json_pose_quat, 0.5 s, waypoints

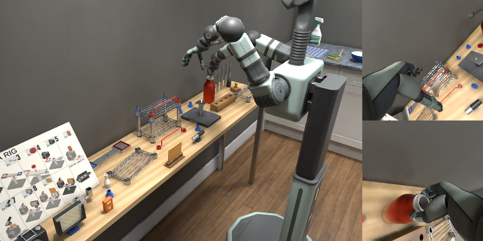R 673 -305 167, 1 0 -100, 69 -72 1, 42, tips 12 12 105, 18 67 105, 3 66 105, -10 61 102. L 505 117 405, 0 0 -100, -100 0 0, 81, tips 13 10 103, 18 -89 104, 3 -89 105, -11 -90 102. Base. Camera -337 1322 914, 53 -69 -49, -79 -61 1
{"right": {"position": [0.673, -0.305, 0.167], "rotation": [0.002, 0.928, 0.373, 0.006], "gripper": 0.042, "thumb": [0.012, 0.012, 0.105], "index": [0.018, 0.067, 0.105], "middle": [0.003, 0.066, 0.105], "ring": [-0.010, 0.061, 0.102]}, "left": {"position": [0.505, 0.117, 0.405], "rotation": [0.000, -0.707, 0.707, 0.001], "gripper": 0.081, "thumb": [0.013, 0.010, 0.103], "index": [0.018, -0.089, 0.104], "middle": [0.003, -0.089, 0.105], "ring": [-0.011, -0.090, 0.102]}, "base": [0.000, 0.000, 0.000]}

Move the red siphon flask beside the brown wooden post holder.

{"right": {"position": [0.674, -0.304, 0.177], "gripper": 0.024, "thumb": [0.014, 0.034, 0.101], "index": [0.017, 0.054, 0.103], "middle": [0.004, 0.056, 0.103], "ring": [-0.010, 0.059, 0.102]}}
